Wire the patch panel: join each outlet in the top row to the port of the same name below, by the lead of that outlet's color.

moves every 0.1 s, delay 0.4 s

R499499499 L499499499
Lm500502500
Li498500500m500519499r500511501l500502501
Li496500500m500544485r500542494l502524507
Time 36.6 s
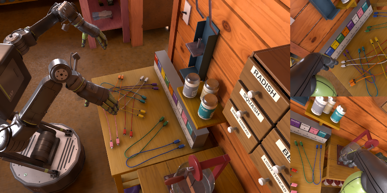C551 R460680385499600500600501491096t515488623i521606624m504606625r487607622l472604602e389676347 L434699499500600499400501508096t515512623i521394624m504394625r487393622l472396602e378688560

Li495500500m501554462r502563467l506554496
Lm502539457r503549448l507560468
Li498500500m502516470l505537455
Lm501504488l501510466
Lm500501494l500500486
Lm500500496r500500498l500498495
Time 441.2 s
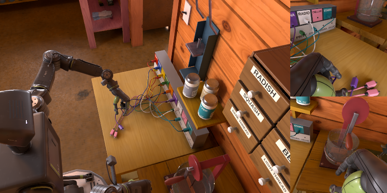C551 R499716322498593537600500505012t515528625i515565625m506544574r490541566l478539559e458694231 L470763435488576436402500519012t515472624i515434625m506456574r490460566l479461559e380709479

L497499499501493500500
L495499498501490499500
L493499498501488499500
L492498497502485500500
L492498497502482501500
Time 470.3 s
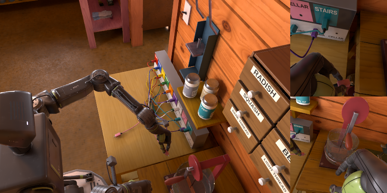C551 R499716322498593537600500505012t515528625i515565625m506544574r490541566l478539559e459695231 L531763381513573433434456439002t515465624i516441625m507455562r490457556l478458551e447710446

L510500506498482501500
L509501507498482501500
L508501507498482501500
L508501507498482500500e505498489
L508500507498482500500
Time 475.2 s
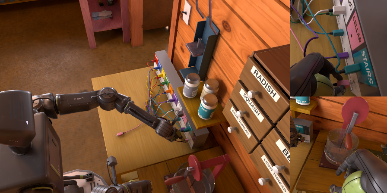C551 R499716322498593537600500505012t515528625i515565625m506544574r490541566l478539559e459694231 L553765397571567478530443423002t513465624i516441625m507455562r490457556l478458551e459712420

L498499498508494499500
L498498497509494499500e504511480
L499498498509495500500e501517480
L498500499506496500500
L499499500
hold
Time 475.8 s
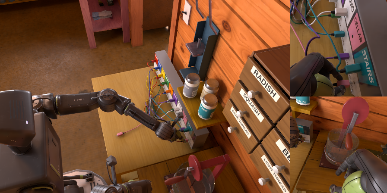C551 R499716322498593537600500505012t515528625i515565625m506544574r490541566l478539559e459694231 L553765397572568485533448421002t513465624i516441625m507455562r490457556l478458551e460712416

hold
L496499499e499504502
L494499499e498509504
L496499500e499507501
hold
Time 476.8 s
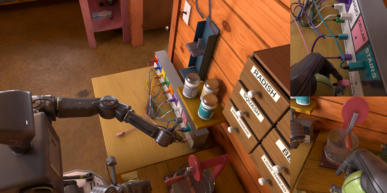C551 R499716322498593537600500505012t515528625i515565625m506544574r490541566l478539559e459694231 L552766396573568495537455419002t513465624i516441625m507455562r490457556l478458551e460719412

L493498513500497500500e497509509 B502500488
L492499517500497500500e495512513 B502500485
L491499520500497500500e494513516 B502500483
L490498521500496499500e493512517 B502500481
L489498521500496499500e494512516 B502500480
L490499520500496500500e494511513 B502500481
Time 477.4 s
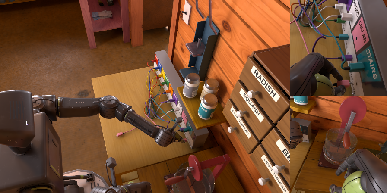C551 R499716320499593537600500503012t515528625i515565625m506544574r490541566l478539559e457694230 L552765397573568495537455419002t513465624i516441625m507455562r490457556l478458551e461721414

L491500518500496500500e495509511 B502500483
L493499515e496507510 B502500487
L495499510500498500500 B501500491
L498498505
hold
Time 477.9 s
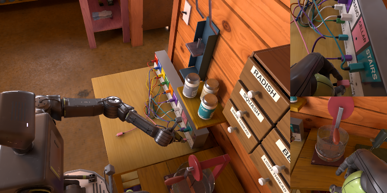C551 R498716312501593537600500496012t515528625i515565625m506544574r490541566l478539559e450694225 L552765397573568495537455419002t513465624i516441625m507455562r490457556l478458551e464728418

hold
hold
L500500500
L502501500500500501500
L503500500
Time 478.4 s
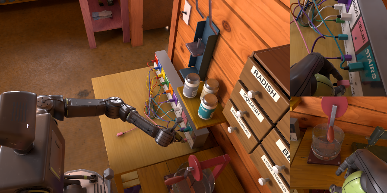C551 R497716309502593537600500493012t515528625i515565625m506544574r490541566l478539559e447694224 L552765397573568495537455419002t513465624i516441625m507455562r490457556l478458551e465729419

L503499501
L503498501
L503498501
L503499501
L502499502
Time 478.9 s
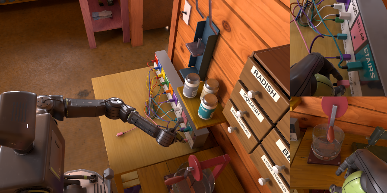C551 R497716309502593537600500493012t515528625i515565625m506544574r490541566l478539559e447694224 L553766397572569495538455419002t513465624i516441625m507455562r490457556l478458551e465729418

L502499502
L503499502
hold
hold
L502499501t510472488
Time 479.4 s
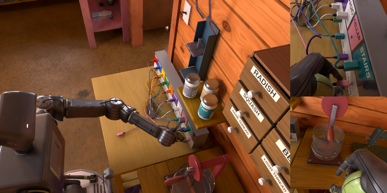C551 R497716309502593537600500493012t515528625i515565625m506544574r490541566l478539559e447694224 L555766397572569495538455419001t511464624i516441625m507455562r490457556l478458551e466728416

hold
L501499501
L497499500
L493500500
L494500500
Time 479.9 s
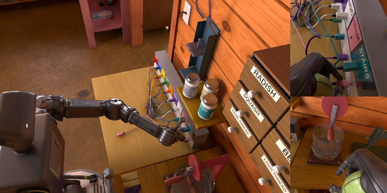C551 R497716309502593537600500493012t515528625i515565625m506544574r490541566l478539559e447694224 L555766397572569495538455419001t510464623i516441625m507455562r490457556l478458551e466728416

hold
L498498500
hold
hold
L499499500499498502500
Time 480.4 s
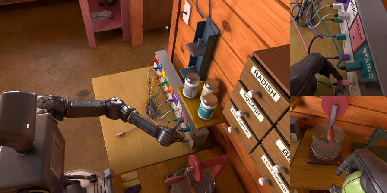C551 R498716309502593537600500493012t515528625i515565625m506544574r490541566l478539559e447694224 L553766397572569495538455419002t513465624i516441625m507455562r490457556l478458551e465729418

L499498499498497504500
L500497498498497505500
L499497499499497505500
L499498499499498503500
hold
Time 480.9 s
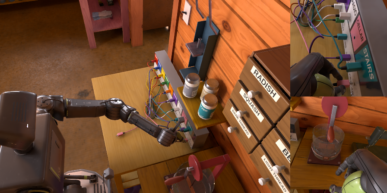C551 R497716309502593537600500493012t515528625i515565625m506544574r490541566l478539559e447694224 L553766397571570496540455420002t513465624i516441625m507455562r490457556l478458551e466729417

hold
L500499501501500498500
L500499501501500496500
L501500501
L502500502
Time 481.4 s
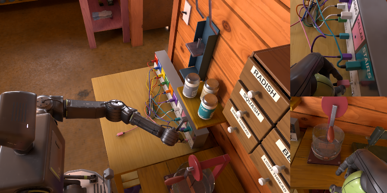C551 R497716309502593537600500493012t515528625i515565625m506544574r490541566l478539559e447694224 L553766396567574497545456422002t513465624i516441625m507455562r490457556l478458551e467726413

L502499502
L502498501500500499500
L503498501
L503499502
hold
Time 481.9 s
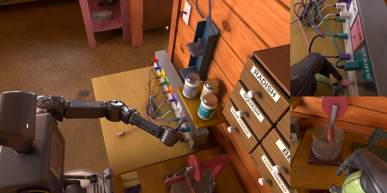C551 R497716309502593537600500493012t515528625i515565625m506544574r490541566l478539559e447694224 L554766397569572498544455422002t513465624i516441625m507455562r490457556l478458551e467727413

hold
L505500501t507470486i506530485
L507500501t508469485i507531484
L509500501500499500500t509469485i507532483
L509500501i507532484
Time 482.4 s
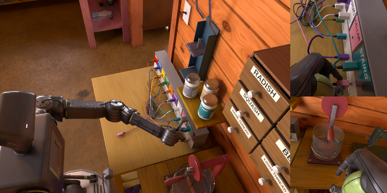C551 R497716309502593537600500493012t515528625i515565625m506544574r490541566l478539559e447694224 L555765397570572498543455422002t512464624i516441625m507455562r490457556l478458551e467727412

L509499501
L509500501e502491494
Lt509471487i507534483
L507500502
hold
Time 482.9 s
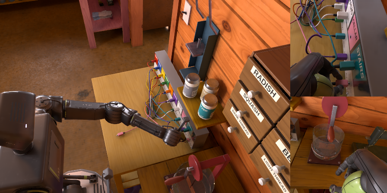C551 R497716309503593537600500493012t515528625i515565625m506544574r490541566l478539559e447694224 L556765397569573499545456422000t510462623i515440626m507455562r490457556l478458551e468725409

hold
L507501500500500499500
L507500500500499500500
L508500500
L508500500499500499500e503492492
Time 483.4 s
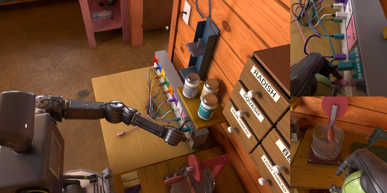C551 R497716309503593537600500493012t515528625i515565625m506544574r490541566l478539559e447694224 L557765397569573499545456422000t507460622i515439626m507455562r490457556l478458551e468723408

L506500500499500499500
hold
hold
L506501500500499500500
L507500499500498500500
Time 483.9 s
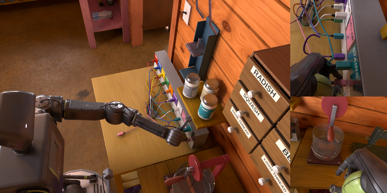C551 R497716309503593537600500493012t515528625i515565625m506544574r490541566l478539559e447694224 L558765397568573500547456423000t507460622i515438626m507455562r490457556l478458551e469721406

hold
L507501500499500499500
hold
hold
hold
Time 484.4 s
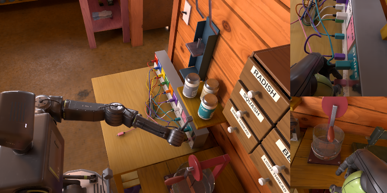C551 R497716309503593537600500493012t515528625i515565625m506544574r490541566l478539559e447694224 L558765397567574502550457425000t507459622i515438626m507455562r490457556l478458551e469719403

L503500500t511476489i506533484m500500501
L500499501t510490497i504519493m500501505r500502504l501502502
L499499501t508507502i500503498m499501509r500504506l500501504
Lt507512502i498496499m499501509r500502505l500502505
L500497501t506513502i498496499m500502505r500500503e501495502
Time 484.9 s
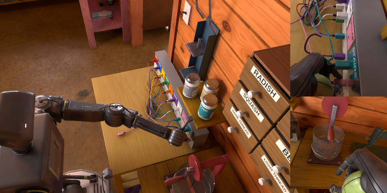C551 R497716309503593537600500493012t515528625i515565625m506544574r490541566l478539559e447694224 L558765397567574502550456425000t507459622i515438626m507455562r490457556l478458551e469719401

L498496500i499496500m500500503r500500502l500500502e501495503
Lt501503501m500500502r500500502l500500502e500497503
L498498501i499500500r500500502
Li500501500r500500502l500500502
Lr500500502l501500502
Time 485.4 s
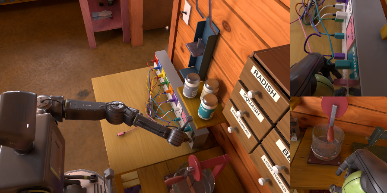C551 R498716309502593537600500493012t515528625i515565625m506544574r490541566l478539559e447694224 L559765397568574501549456425011t514471624i515434625m506457573r490460562l478461556e469719405

R499499502 L498499501
R500499507500498500500 L495496501
R502500514500496500500 L492492500t500499500
R504500523500495500500 L488488499e499505511
R506500528500494500500 L484483498500501500500e497510514
R505500524500494500500 L480480500500503500500e495509521
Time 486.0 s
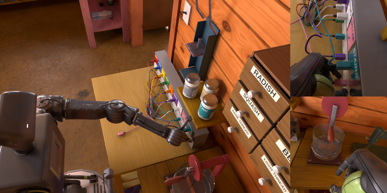C551 R498716310502593537600500494012t515528625i515565625m506544574r490541566l478539559e447694224 L558764397568574501549456425013t515473625i515433625m506457574r490460566l479461560e469718406

R503500517500495499500 L477478502501507501500
R501499509 L479480503502512501500
L482484504502516501500
L485487506502518501500
R499499501 L487489506502519501500
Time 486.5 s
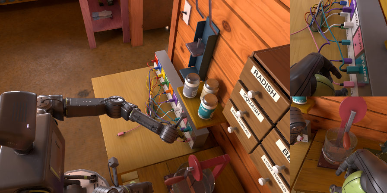C551 R500717321498593537600501504012t515528625i515565625m506544574r490541566l478539559e455691230 L550756396568574499547456423012t515472625i515434625m506457574r490460566l479461560e468722415

L487490506502519501500
L487491506502518500500e489495526
L487492506502518500500
L486493506503518500500
L486494506503518500500
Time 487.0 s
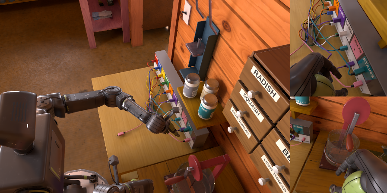C551 R501717323498593538600500505012t515528625i515565625m506544574r490541566l478539559e457690231 L541748398563575481521460411012t515472625i515434625m506457574r490460566l479461560e463722431

L486495506502518500500
L486495506502519500500
L486496507502519499500
L486497507502518499500
L486497506502518499500
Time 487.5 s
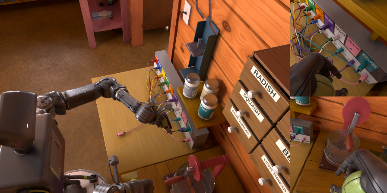C551 R501717323498593538600500505012t515528625i515565625m506544574r490541566l478539559e457690231 L534745400554577465489465407012t515472625i515434625m506457574r490460566l479461560e456721444

L485497505502518499500
L485497506502518499500e480497519
L485497506502519499500e479496519
L486498506501519498500
L486499506501518498500
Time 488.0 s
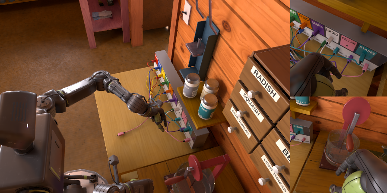C551 R501717323498593538600500505012t515528625i515565625m506544574r490541566l478539559e457690231 L526744403540578452457469415012t515472625i515434625m506457574r490460566l479461560e446721456

L485498505501518498500
L485498505502518498500
L485499505502518498500
L486499505501519498500
L486500505500519498500
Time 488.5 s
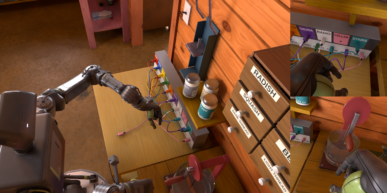C551 R501717323498593537600500505012t515528625i515565625m506544574r490541566l478539559e457690231 L518743405524579443429474434012t515472625i515434625m506457574r490460566l479461560e435720466

L486501505500518497500
L487501505501518497500
L487502504501519498500
L487502504500519498500
L487503504500518497500
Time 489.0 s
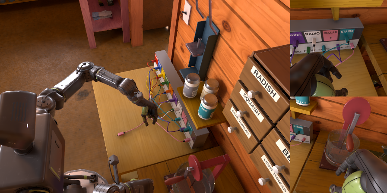C551 R501717323498593537600500505012t515528625i515565625m506544574r490541566l478539559e457690231 L510743408506579440410478462012t515472625i515434625m506457574r490460566l479461560e425720471

L487504504500518497500
L488504504500518497500
L488504503500519497500e497501501
L488505503499519498500e499501500
L489505503499519498500
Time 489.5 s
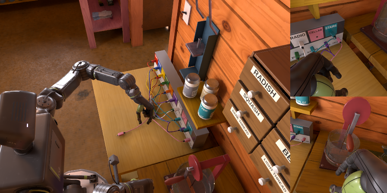C551 R501717323498593537600500505012t515528625i515565625m506544574r490541566l478539559e457690231 L502745410489580441402483495012t515472625i515434625m506457574r490460566l479461560e419721474

L489506503499518497500
L489508502499518497500
L489507502499519498500
L489508502499519498500
L489508502498518498500
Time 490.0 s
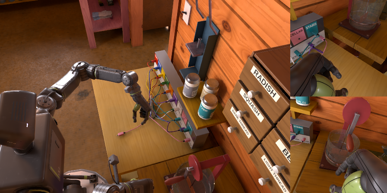C551 R501717323498593537600500505012t515528625i515565625m506544574r490541566l478539559e457690231 L496748413473580447405488530012t515472625i515434625m506457574r490460566l479461560e417722474

L490509502498518498500
L490509502499519498500
L490509502498519498500
L490510502498518498500
L490510502498518498500
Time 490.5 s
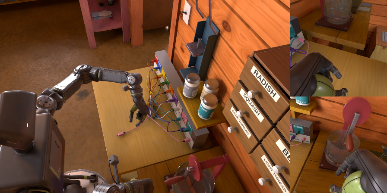C551 R501717323498593537600500505012t515528625i515565625m506544574r490541566l478539559e457690231 L489753414459580457421493561012t515472625i515434625m506457574r490460566l479461560e420726472

L492509501498516499500
L493508501499513499500
L494506501499510499500
L495504501499507500500
L497502500500504500500
